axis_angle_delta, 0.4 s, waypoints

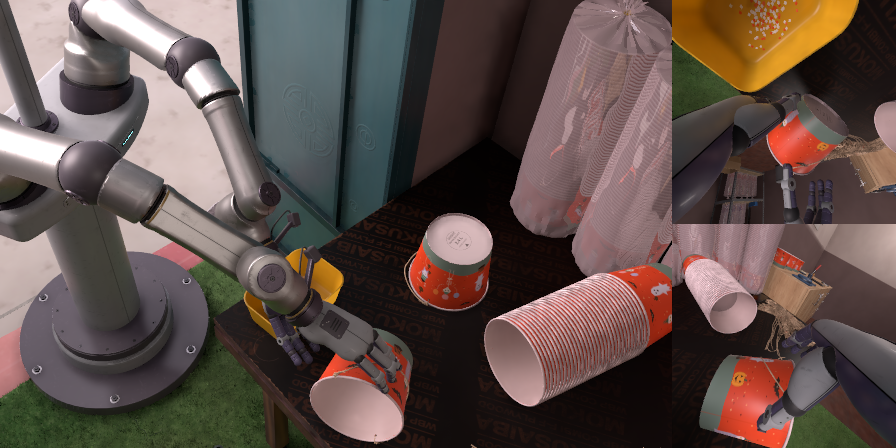R 804 -254 190, 19 16 -97, 97 -17 17, 106, tips 16 -12 135, 28 115 137, 6 116 138, -18 116 134. L 710 -202 160, 93 -37 2, 7 22 97, 26, tips 75 -97 95, 31 -135 126, 5 -144 133, -20 -136 127. Camera 950 -873 1284, -20 61 -76, 93 37 5

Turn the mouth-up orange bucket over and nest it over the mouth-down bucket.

right position: 1.0 2.7 -1.6; rotation: -0.92 0.28 0.26 14.3; thumb: 0.0 0.0 0.0; index: 0.0 0.0 0.0; middle: 0.0 0.1 0.0; ring: 0.0 0.0 0.0
left position: 1.9 -1.5 -2.2; rotation: -0.62 0.49 0.61 7.3; gripper: 2.7; thumb: 0.0 0.0 0.0; index: 0.0 0.0 0.0; middle: 0.0 0.0 0.0; ring: 0.0 0.0 0.0
